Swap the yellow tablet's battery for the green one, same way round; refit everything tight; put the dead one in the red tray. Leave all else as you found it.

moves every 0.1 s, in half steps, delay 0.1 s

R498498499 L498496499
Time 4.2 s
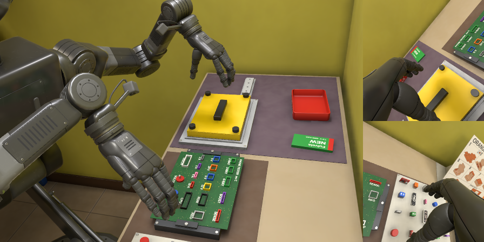C532 R472618380500600500582500442096t515488623i521606624m504606625r487607622l472604602e400583335 L508616496500600500419500558096t515512623i521394624m504394625r487393622l472396602e453620555

Lm500502500
Li498500500m500519499r500511501l500502501
L496498500i496500500m500544485r500542494l502524507
Li495500500m502554462r502563467l506554496
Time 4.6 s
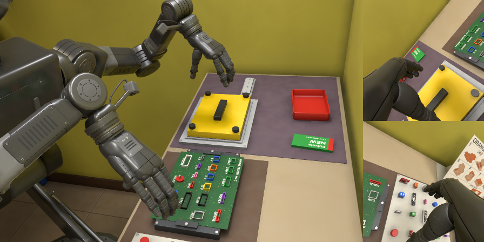C532 R472618380499600500582500442096t515488623i521606624m504606625r487607622l472604602e400583335 L509616496500600500419500558096t515512623i520394624m504408625r487402622l472398604e453620555

Lm502539457r503549448l507560468
Li498500500m502516471r502521458l505536455
Ll501510466
Lm500501494l500499485
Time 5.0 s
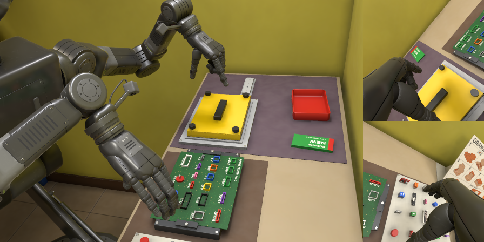C532 R472618380499600500582500442096t515488623i521606624m504606625r487607622l472604602e400583335 L508616496500600500419500558072t515512623i516395624m506456580r490460572l479462569e453620555

Lm500500495r500500498
Rm500498500 Lr500500498l500499497
Ri498500500m500481499r500489501l500498501 Lr500500498
Ri496500500m500456485r500458494l502476507 Lr500500498
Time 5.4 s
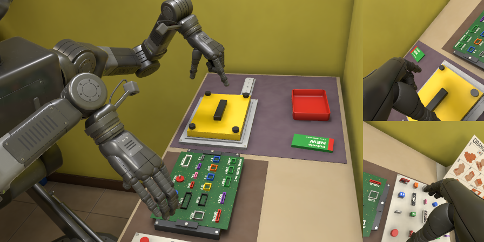C532 R472618380499600500582500442096t515488623i521606624m504604625r487606622l472604602e400583335 L508616496500600500419500558072t515512623i515394624m506456574r490461569l478461560e453620555

Ri495500500m502446462r502437467l506446496 Ll501500500
Rm502461457r503451448l507440468
Ri498500500m502484471r502479458l505464455 Lr500499499
Rl501490466
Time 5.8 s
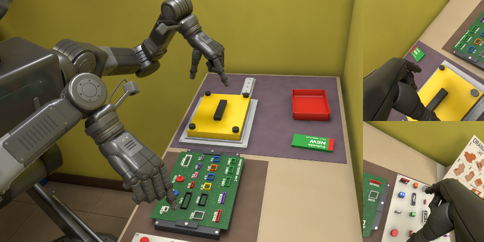C532 R472618380499600500582500442072t515488623i516604624m506545584r490540579l478540585e400583335 L508616496500600500419500558072t515512623i515394624m506456574r490461567l479461560e453620555

Rm500499494l500501485
Rm500500495r500500498
R496490500r500500498l500501497 L497490501
R495476502r500500498e493466505 L497476501e503490495
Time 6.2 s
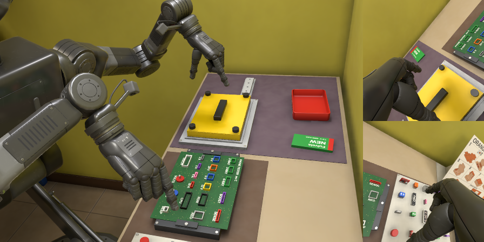C532 R472618380499600500582500442072t515488623i515606624m506544575r490539569l478539561e400583335 L508616496500600500419500558072t515512623i515394624m506456574r490460566l479461560e453620555

R495458502499500497500r500500498e485438510 L496460500499500497500e501476494
R495442502e482422513 L495446502e500460496
R496444500r500501499l501500500e484430512 L495444502e504454497
R498448499r500501499e488438514 L498446499e503452499
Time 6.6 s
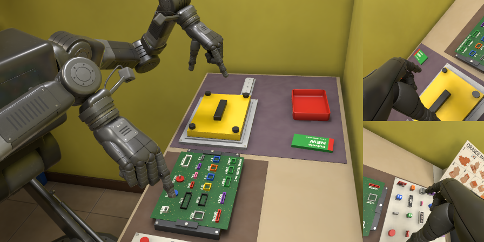C532 R471609381500600499582499442072t515488623i515606624m506544574r490539567l478539560e398573336 L508608497501600499419501558072t515512623i515394624m506456574r490460566l479461560e454616554

R501454498e489444512 L499454497e498454499
R498456499e489444512 L499454497e497454501
R498456499e490444510 L498454499e497456501
R496462498e491450511 L498458499e498460499
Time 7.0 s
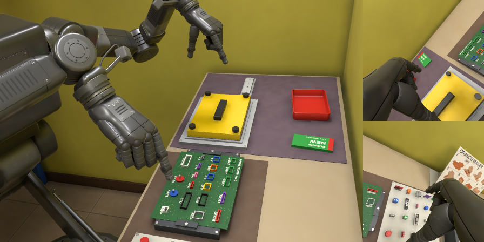C532 R472599380500600499582499442072t515488623i515606624m506544574r490540567l479539560e395560338 L508598497501600500419501558072t515512623i515394624m506456574r490460566l479461560e454605554

R498466499e492454510 L499464497e496464498
R499474497502500501500e494458511 L499472497e493470496
R499490497e497474505 L499488497502500501500e494486494
hold
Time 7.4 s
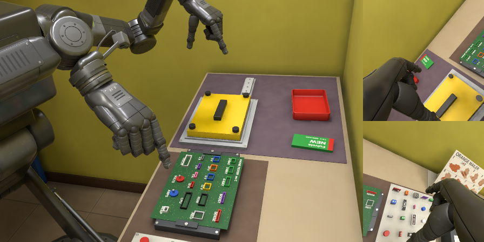C532 R472594380500600500582500442072t515488623i515606624m506544574r490540567l479539560e393551340 L508592496501600500419501558072t515512623i515394624m506456574r490460566l479461560e453598554

hold
hold
hold
hold
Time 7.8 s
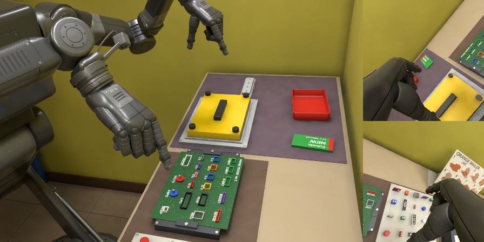C532 R472594380500600500581500442072t515488623i515606624m506544574r490540567l479539560e393550340 L508592496500600500419500558072t515512623i515394624m506456574r490460566l479461560e453597553

Rt500505501i500495501 L489502487497502501500t500495501i500505501
Rt500511502i500490502 L481512472497506501500t500489502i500510502
Rt500512501i500488501 L467528448496514503500t500488501i500512501
Rt500512500i500487500 L455540427497518505500t500488500i500513500
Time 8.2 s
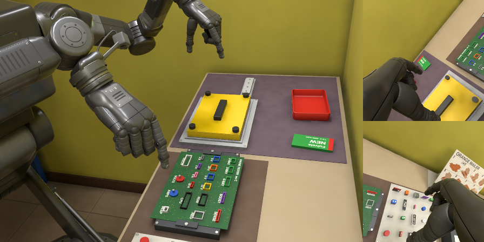C532 R472594380500600500582500442060t515496625i515598625m506544574r490540567l479539560e393550340 L506594493500600499420500560060t515504625i515402625m506456574r490460566l479461560e453598552

Rt500510500i500489500 L447546414494520506500t500490500i500511500
Rt500511500i500488500 L445546410494522506500t500489500i500512500
Rt500512500i500488500 L443548409493522505500t500488500i500512500
Rt500510500i500488500 L445548410493522505500t500490500i500512500
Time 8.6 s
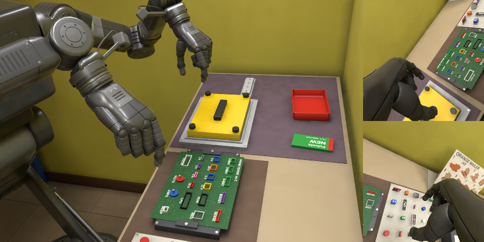C532 R472594380500600500581500442038t515510625i515581626m506544574r490540567l479539560e393550340 L496604475495600497430499572038t515490625i515419626m506456574r490460566l479461560e453602550

Rt500509500i500488500 L445550410493522505500t500491500i500512500
Rt500509500i500495500 L444550407494522506500t500491500i500505500
Rt500509500i500495500 L445548408494522506500t500491500i500505500
R498498499t500505499i500492499r500500499 L445548408493522505500t500495499i500508499r500500499l500500499e513546443
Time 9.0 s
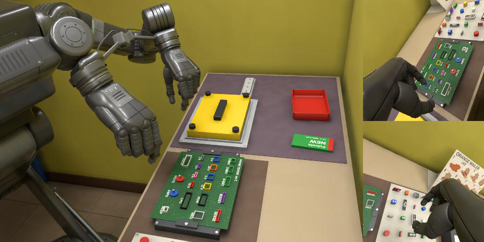C532 R472594380500600500582500442020t515522625i516570626m506544574r490540567l479539560e393550340 L485615457490599494442499582020t515478625i516430626m506456574r490460566l479461560e455605545

Rt502522493i504473491m500500497r500500497l500500498 L445548408493522505500t502478493i504527491m500500497r500500497l500500498e506556435
Rt500501500i500498500m501500500r500500499l500499500 L445548410493522505500t500499500i500502500m501500500r500500499l500501500e501556432
Rt501514496i501490496m500500499r500500499l500500499 L446548411494522503500t501486496i501510496m500500499r500500499l500500499
Rt499492503i497514504m500500502r500500501l500500501 L450546417494520503500t499508503i497486504m500500502r500500501l500500501
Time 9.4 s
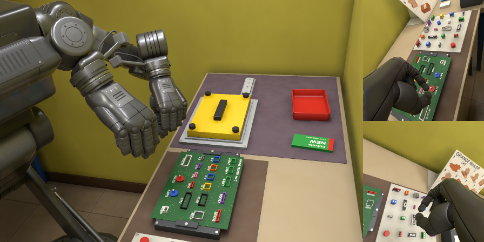C532 R472594380500600500582500442001t516534623i517556623m507544573r490540565l479539559e393550340 L474625438485599491456501590001t516466623i517444623m507456573r490460565l479461559e458615533

Rt499493502 L461532438496514503500t499507502r500500501
Rm500500501 L472520459496510503500
L486508481
L494502494
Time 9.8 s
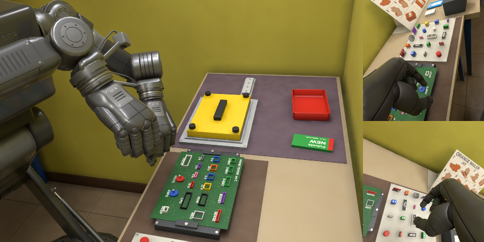C532 R472594380500600500581500442012t515528624i515566626m506544574r490540566l479539559e393550340 L467632426482598490465503594012t515472624i515434626m506456575r490460566l478461559e457622522

hold
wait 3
R494496499 L496496500
hold
hold
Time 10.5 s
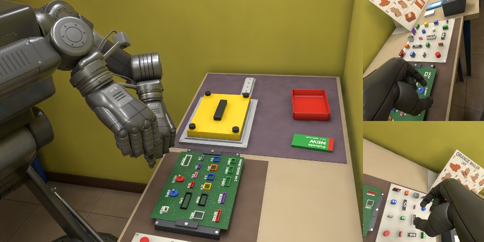C532 R472594380500600500582500442012t515527624i515566626m506544574r490540566l479539559e393550340 L467632426482598490465503593013t515473624i515434626m506456575r490460566l478461559e457623522

L498496499
hold
hold
Le491512491
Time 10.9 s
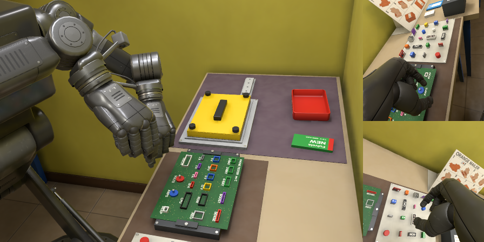C532 R471594380500600500581500442012t515527624i515566626m506544574r490540566l479539559e393550340 L466632426482598490465503593013t515473624i515434626m506456575r490460566l478461559e457622521

Le476528478
Le463540464
Le459542459
Le461538458
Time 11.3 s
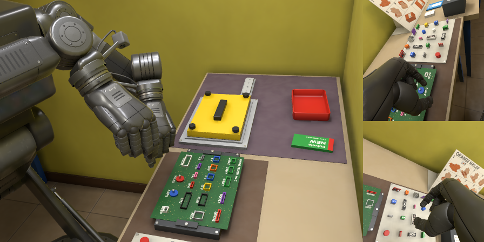C532 R471594380500600500582500442012t515527624i515566626m506544574r490540566l479539559e393549340 L467631426482598490465503593013t515473624i515434626m506456575r490460566l478461559e453627518

hold
hold
hold
hold
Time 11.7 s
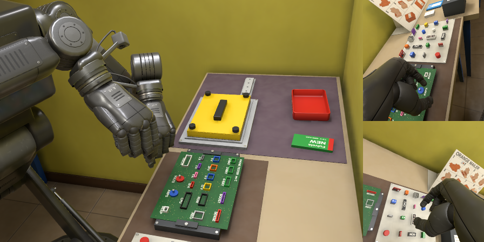C532 R471594380500600500582500442012t515527624i515566626m506544574r490540566l479539559e393550340 L466632426482598490465503593013t515473624i515434626m506456575r490460566l478461559e448632512

R497500505503500499500
R495504513510502499500e498498499
R494510524521502500500e494504494
R492514535530504500500e494506494 Le496504495
R490518547538508501500e491512491
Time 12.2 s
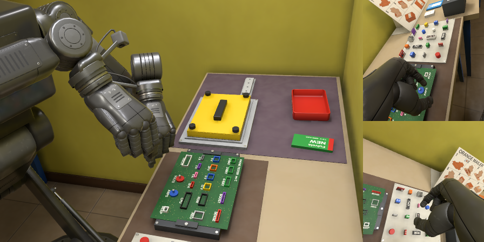C532 R471595383500600507581504441012t515527624i515566626m506544574r490540566l479539559e392550340 L466632426482598490465503593013t515473624i515434626m506456575r490460566l478461559e448632512

R486518559549512502500e490512490
R482514570560514503500e486512488
R478506577570520506500e484514487
R477498583578526511500e480520482
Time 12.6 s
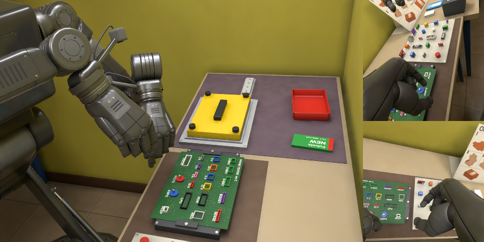C532 R469599396500592539576525440012t515527624i515566626m506544574r490540566l479539559e391552338 L466632426482598490465503593013t515473624i515434626m506456575r490460566l478461559e447632512

R476486585585532515500e483522486
R477470583591536521500e477522483
R480452578600544530500e474524481
R486440567607550538500e472528480
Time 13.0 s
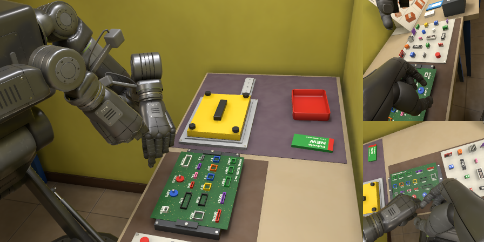C532 R465595415506556583560564452012t515527624i515566626m506544574r490540566l479539559e387556335 L467631426482598490465503593013t515473624i515434626m506456575r490460566l478461559e447632512

R496428548610554545500e473526483
R506422526616558555500e472526485
R516422500618560563500e468528483
R524426477622562569500e471526486
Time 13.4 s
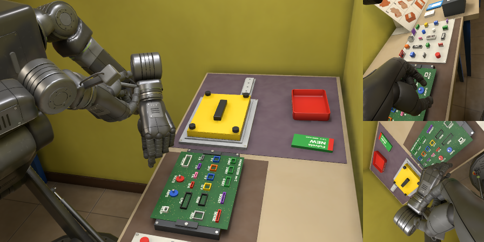C532 R465579426535491593523597501012t515527624i515566626m506544574r490540566l479539559e382560332 L466631426482598490465503593013t515473624i515434626m506456575r490460566l478461559e447632512

R535434458620560573500e476520489
R541446443621558576500
R544468428621558578500
R538492418620558577500
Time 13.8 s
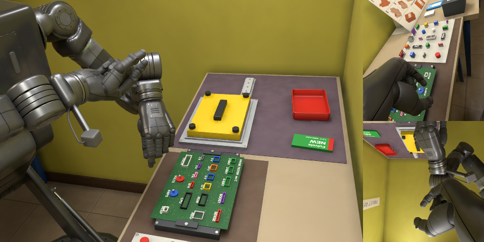C532 R474565417582461543494567574012t515527624i515566626m506544574r490540566l479539559e376564329 L466631426482598490465503593013t515473624i515434626m506456575r490460566l478461559e447632512

R530518409618560576500
R517542407615560573500e482508492
R507560408613560569500e483508493
R492574416607562566500e483506493
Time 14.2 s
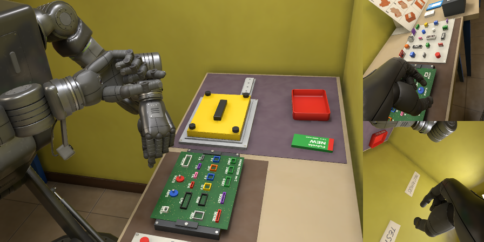C532 R481569396599503484516491598012t515527624i515566626m506544574r490540566l479539559e373565327 L466632426482598490465503593013t515473624i515434626m506456575r490460566l478461559e447632512

R477584421600564562500e486504497
R462590431592566557500e483502493
R452588442582566554500e487502495
R443588450573566549500e489502496
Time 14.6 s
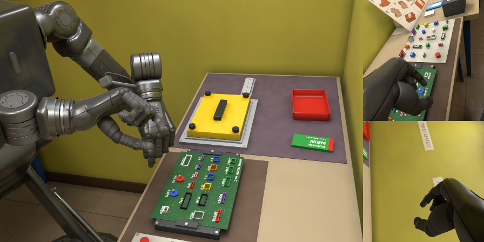C532 R477588380572561469566450556012t515527624i515566626m506544574r490540566l479539559e369566326 L466631426482598490465503593013t515473624i515434626m506456575r490460566l478461559e447632512

R437578461562564545500e490500497
R432574467552562542500e492502498
R431562476543556538500e494502499
R433554481534550533500e494502499
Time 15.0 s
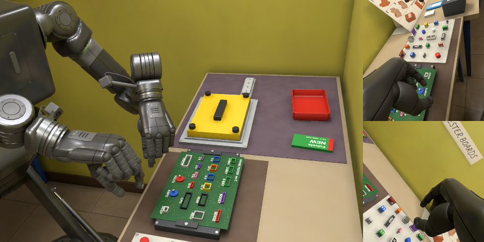C532 R463607371534592481593465498012t515527624i515566626m506544574r490540566l479539559e367567325 L466631426482598490465503593013t515473624i515434626m506456575r490460566l478461559e447632512

R440542485527544529500e496500500
R448532490521536523500e497498501
R456524492514530519500e496498498
R466516495510522515500e498498499
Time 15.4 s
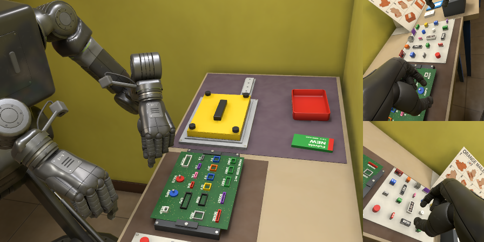C532 R450617368510599494592488462012t515527624i515566626m506544574r490540566l479539559e365567325 L466631426482598490465503593013t515473624i515434626m506456575r490460566l478461559e447632512

R477508496506514510500
hold
hold
R499498502500500500500
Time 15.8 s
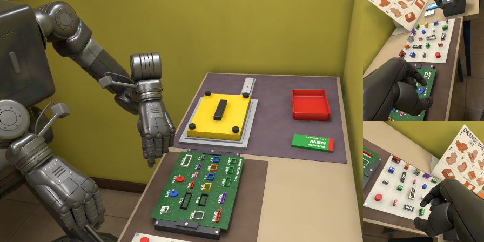C532 R444620367502600499587497451012t515527624i515566626m506544574r490540566l479539559e364567325 L466631426482598490465503593013t515473624i515434626m506456575r490460566l478461559e447632512

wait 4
R502500501
hold
hold
hold
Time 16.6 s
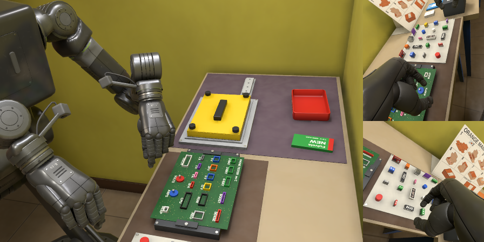C532 R445620368502600499587497452012t515527624i515566626m506544574r490540566l479539559e365567325 L466631426482598490465503593013t515473624i515434626m506456575r490460566l478461559e447632512

B501502503
B504509512
B508518526
R504498505 B513529541
B517538553
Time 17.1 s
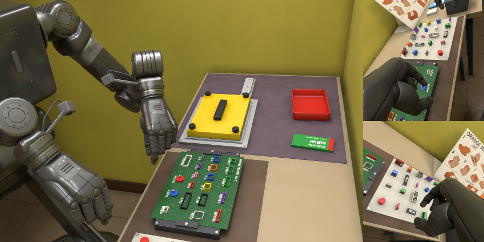C532 R450620371503600499589497454012t515527624i515566626m506544574r490540566l479539559e372567327 L469631431483598490462503592013t515473624i515434626m506456575r490460566l478461559e448632516

B519546564
B521550571
L497498501 B522554577
B522556578
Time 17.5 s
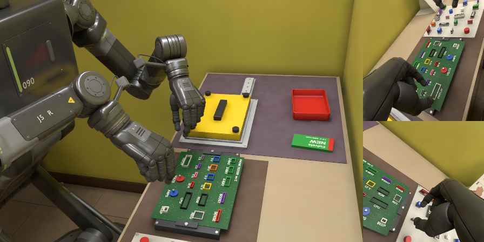C532 R480620398503600499596497471012t515527624i515566626m506544574r490540566l479539559e410567340 L489632459485598487446503584013t515473624i515434626m506456575r490460566l478461559e452632540

B521555577
B521554576
B520548569
B518542560
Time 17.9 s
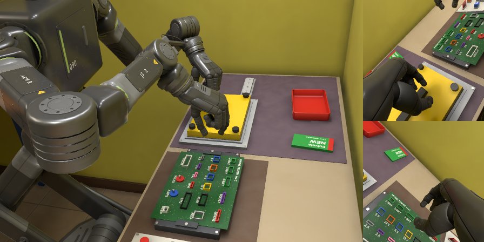C532 R509620438502600500600498492012t515527624i515566626m506544574r490540566l479539559e454567365 L504632500488598484429503570013t515473624i515434626m506456575r490460566l478461559e451632570

B515534549
B511526537
B507517524
hold
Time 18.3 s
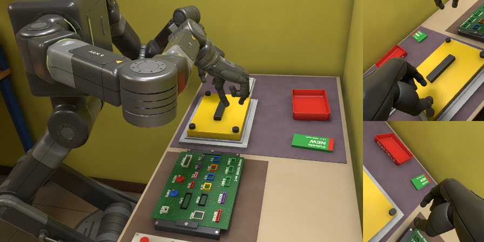C532 R524620468502600500600498507012t515527624i515566626m506544574r490540566l479539559e480567388 L509632529491598482419503559013t515473624i515434626m506456575r490460566l478461559e446632589

hold
hold
hold
hold
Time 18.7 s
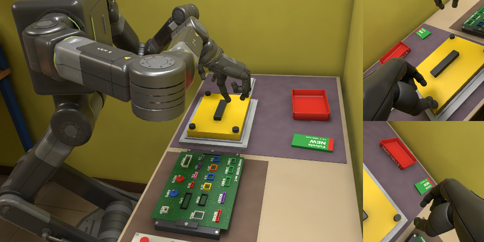C532 R524620470503600500600497509012t515527624i515566626m506544574r490540566l479539559e482567390 L509631531491598482418503558013t515473624i515434626m506456575r490460566l478461559e446632591

hold
hold
hold
hold
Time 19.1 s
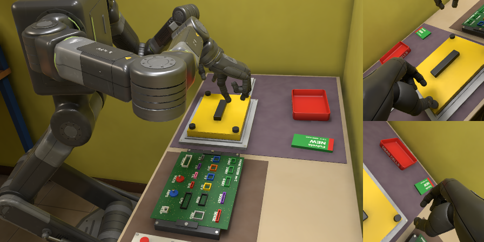C532 R525620471503600500600497509012t515527624i515566626m506544574r490540566l479539559e482567391 L510632532491598482418503557013t515473624i515434626m506456575r490460566l478461559e445632591

R502518508 L491508500
R506542519500498500500 L482518504500498500500
R510566528 L471534507
R509578533500498500500 L466542508500496500500
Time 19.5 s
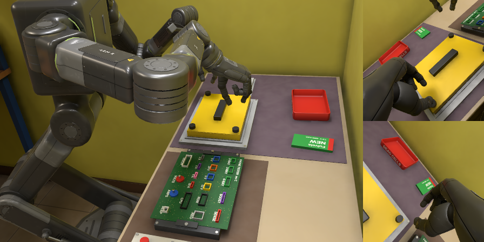C532 R525624473503600500600497509012t515527624i515566626m506544574r490540566l479539559e484570392 L508633532491598482418503557013t515473624i515434626m506456575r490460566l478461559e443633592

R509582533500498500500e517544535 L469548506
R508578527e513540530 L477544504
R506560515e506532519 L490534501
R502542505 L496522500
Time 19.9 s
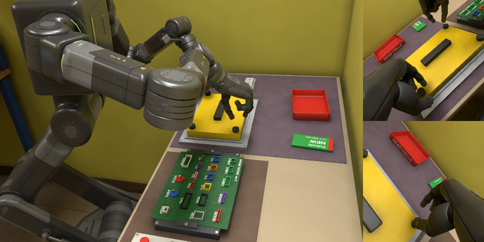C532 R527640479502600500599498511012t515527624i515566626m506544574r490540566l479539559e487578399 L502643533491598482417503556013t515473624i515434626m506456575r490460566l478461559e431635594

R500518500 L499510497
R498506499
hold
hold
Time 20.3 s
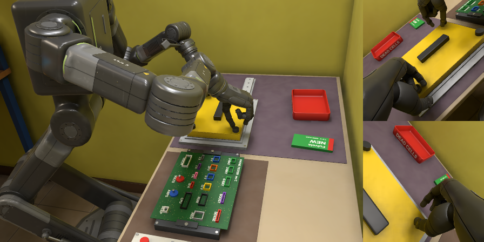C532 R528646480502600500599498511012t515527624i515566626m506544574r490540566l479539559e487582400 L502646533491598482417503556013t515473624i515434626m506456575r490460566l478461559e429635593

R503498461 L521498532
R503498429 L544498556
R475498434e458488443 L560498536502498501500
R454500463498500499500e472496464 L565498502i498508498
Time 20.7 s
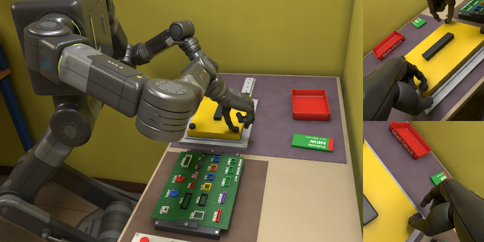C532 R527646472502600501599498511018t523522625i515566626m506544574r490540566l479539559e484581395 L507646539491598482417503556016t515473624i516426627m506456575r490460566l478461559e430633596

R452500529t495503499e507510513 L522498448i499504499
R478500565t499501500e536518552 L474498435
R517498564e541510559 L441498465
R545500530i501492499e525498534 L437500506t513493500
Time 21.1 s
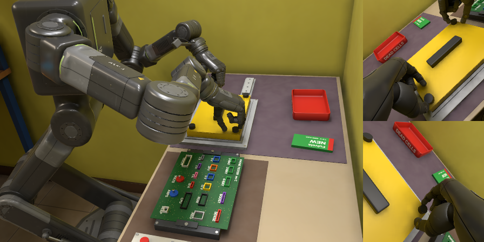C532 R521646478503600501599497511014t514527624i515570626m506544574r490540566l479539559e483582395 L509645531491598483417502555020t504480624i515434625m506456575r490460566l478461559e437635592

R549496470i500498500 L479500550t508494499
R522496432i500499500 L525498562t502498500
R478498436 L556500535t499500500
R453500465 L558500493i500510498
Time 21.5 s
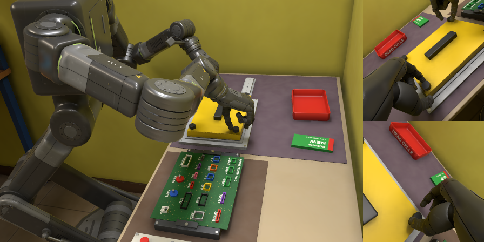C532 R527646472502600501599498511018t522522626i515566626m506544574r490540566l479539559e483581395 L507646539491598482417503555014t516472624i515429626m506456575r490460566l478461559e431633596

R451500528t496504499e508510514 L520498447e535516458
R478500565t499501500e539512553 L474498435i500501500
R519498565 L441498465i500499501
R544500531 L434500507t514496501
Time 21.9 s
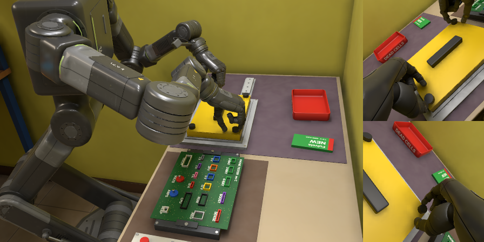C532 R521646478503600501599497511014t514527625i515570626m506544574r490540566l479539559e483582395 L510646531491598483417502555019t502480623i515434625m506456575r490460566l478461559e437635591

R547496469i500498499 L476498548t511494500
R520498431t501500500 L523498563t502498500
R481498435e461488447 L557498534
R456500464t490504499i500501500e473494467 L560500494t498500500i499511498
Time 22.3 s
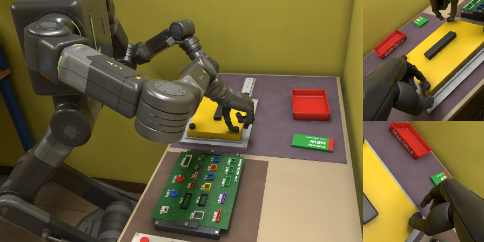C532 R527646472502600501599498511017t522522626i515566625m506544574r490540566l479539559e483582395 L507646539491598482417503555015t517472624i515428627m506456575r490460566l478461559e431633596

R452500529t496503499e508508514 L521498445i500504499
R475500566e536518552 L474498435i500501500
R516498566e540512556 L441498465
R545498530t501500500i501492499e525500534 L437500506t514494501
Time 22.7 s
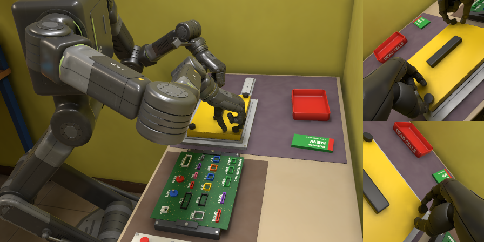C532 R521646478503600501599497511014t514527624i515570626m506544574r490540566l479539559e483582395 L509645531491598483417502555020t504480624i515434626m506456575r490460566l478461559e438634592

R547496469i500498500e493486484 L477500549
R520498431e466484449 L523498563t502499500
R478500436t498500500e459490446 L556498535t499500500
R454502468t490504499e473502467 L561500497i498511498
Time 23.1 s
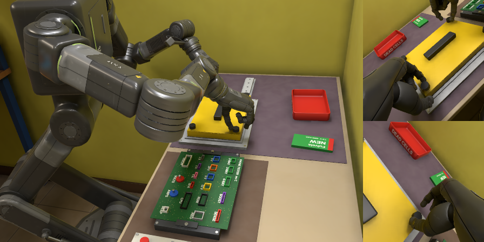C532 R527645471502600501599498511017t521523625i515567625m506544574r490540566l479539559e483581395 L507645539491598482417503556016t516472624i516427627m506456575r490460566l478461559e431633597

R452500529e507514516 L522500448i500504499
R478498565t500501500e536518552 L474498435i500501500
R517496564e540510556 L441498465i500499500
R544498531i501492499e525500534 L435500505t514494501
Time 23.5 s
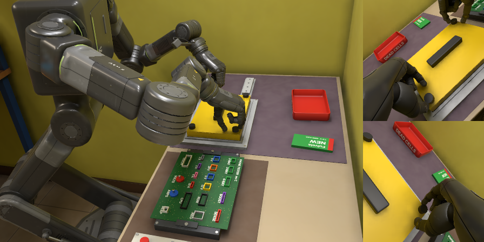C532 R521646478503600501599497511014t515528624i515570626m506544574r490540566l479539559e483582395 L509645531491598483417502555020t504480624i515434626m506456575r490460566l478461559e438634593

R547496469i500498500e493488484 L479500550
R522498432e466484449 L524498564t502498500
R479500434e459490446 L559500535t499500500
R454502463e471500466 L559500496i499511499
